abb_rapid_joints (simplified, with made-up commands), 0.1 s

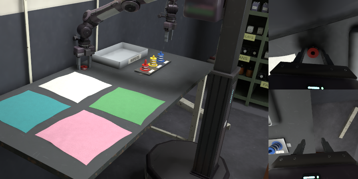R joints 69 73 -97 104 -65 -12 119, 388 -363 96, 0 0 -100, 0 -100 0, 56. L joints 69 5 -131 15 -53 31 99, 622 252 14, 1 0 -100, -34 -94 0, 56. Torso joints 843. Base. Camera -427 1556 671, 43 -79 -43, -86 -51 8
T_ROB_R: MoveAbsJ [69.0,73.2,-97.0,104.3,-64.7,-12.3,118.9], v10, fine, tool0;
T_ROB_R: g_MoveTo 56.4;
T_ROB_L: MoveAbsJ [69.1,5.0,-130.7,15.1,-53.0,31.0,98.8], v10, fine, tool0;
T_ROB_L: g_MoveTo 56.4;
Set_torso [842.8];
Set_base [0.0,0.0,0.0];

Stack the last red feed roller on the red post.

T_ROB_R: MoveAbsJ [69.0,73.2,-97.0,104.3,-64.6,-12.3,118.8], v10, fine, tool0;
T_ROB_L: MoveAbsJ [68.9,4.5,-131.7,14.3,-52.7,32.0,99.2], v40, fine, tool0;
T_ROB_L: g_MoveTo 30.4;
Set_base [-0.2,0.0,0.0];
